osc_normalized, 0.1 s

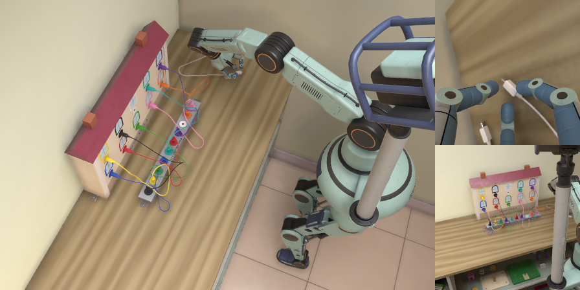R 499 -273 834, -51 -34 -79, 67 43 -61, 26, tips 0 -21 146, 18 10 146, -18 11 146. Base. Camera 185 946 2420, 14 -47 -87, -93 -36 4

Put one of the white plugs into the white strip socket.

[-0.009, -0.007, -0.025, 0.000, 0.000, 0.000, 0.64, 0.000, 0.000, 0.000, 0.000, 0.000, 0.000, 0.000, 0.000, 0.000, 0.000, 0.000, 0.000]
